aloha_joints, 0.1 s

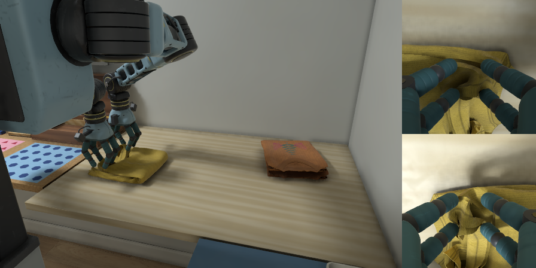R joints 85 2 -117 74 -88 63 -17, 452 32 50, 0 0 -100, 0 -100 0, 22, tips 19 -18 131, 19 20 131, -19 20 131, -19 -20 131. L joints 33 23 -69 114 -141 101 165, 321 34 49, 1 0 -100, 0 100 0, 23, tips 19 19 131, 19 -20 131, -19 -18 131, -19 20 131. Torso joints 759. Base. Camera -357 -507 465, 88 28 -38, 30 -95 -2
[0.573, 0.409, -1.212, 1.981, -2.457, 1.763, 2.874, 0.21, 0.019, 0.019, 0.131, 0.019, -0.020, 0.131, -0.019, -0.018, 0.131, -0.019, 0.020, 0.131, 1.477, 0.030, -2.036, 1.289, -1.533, 1.093, -0.297, 0.20, 0.019, -0.018, 0.131, 0.019, 0.020, 0.131, -0.019, 0.020, 0.131, -0.019, -0.020, 0.131, 0.759, 0.000, 0.000, 0.000]

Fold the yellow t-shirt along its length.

[0.574, 0.409, -1.212, 1.981, -2.456, 1.763, 2.874, 0.13, 0.019, 0.015, 0.131, 0.019, -0.015, 0.131, -0.019, -0.012, 0.131, -0.019, 0.015, 0.131, 1.477, 0.030, -2.036, 1.289, -1.532, 1.093, -0.297, 0.12, 0.019, -0.013, 0.131, 0.019, 0.015, 0.131, -0.019, 0.016, 0.131, -0.019, -0.015, 0.131, 0.759, 0.000, 0.000, 0.000]
